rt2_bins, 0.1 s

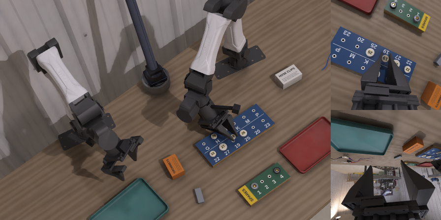R 324 -233 125, 53 33 -78, -62 78 -9, 75. L 349 124 58, 57 24 -79, 41 -91 1, 18. Camera 1106 -278 1649, -51 13 -85, 42 90 -11

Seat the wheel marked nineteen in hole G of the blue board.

0 128 128 128 128 128 128 0 125 124 130 130 129 124 202
